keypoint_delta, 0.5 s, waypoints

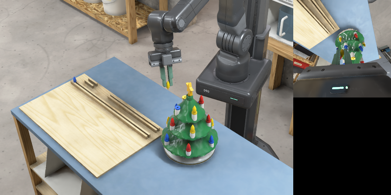R 28 1067 1406, 7 94 -33, 97 1 23, 12. Base. Camera 1298, -3 63 78, 100 4 0

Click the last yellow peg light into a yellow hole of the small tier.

R551481456522498501498498499 B500500500
